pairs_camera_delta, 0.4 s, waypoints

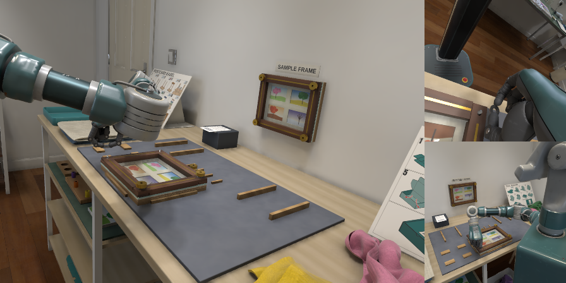R -327 21 959, -10 95 28, -92 1 -39, 5, tips 17 32 107, 18 59 108, 6 45 64, -10 42 57, -22 42 52. Base. Camera 1188, 10 -96 -27

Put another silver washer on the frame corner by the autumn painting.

position x=+4 y=+13 z=-2 rotation rx=+0.1 ry=+0.1 rz=+0.0 grip=-5 thumb thumb_x=+0 thumb_y=+4 thumb_z=-3 index index_x=+0 index_y=-4 index_z=-1 middle middle_x=+0 middle_y=+0 middle_z=+0 ring ring_x=+0 ring_y=+0 ring_z=+0 little little_x=+0 little_y=+0 little_z=+0
